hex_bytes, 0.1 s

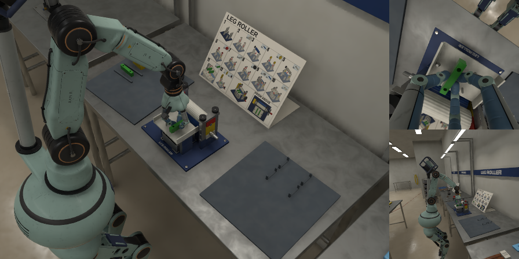R -59 1089 985, 7 100 -6, -65 9 76, 13, tips 0 -18 146, 10 8 143, -10 8 144. Base. Camera 2076, 0 75 66, 100 0 0

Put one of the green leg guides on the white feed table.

802805822800800800FFF800800800800800800800800800800800800
